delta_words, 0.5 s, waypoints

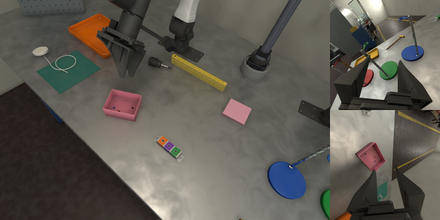R -77 393 382, -36 75 -56, -33 -66 -67, 50. L 519 400 148, -73 17 -66, -42 65 64, 75. Camera 1333, 5 83 56, 100 -7 0

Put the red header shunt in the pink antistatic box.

done
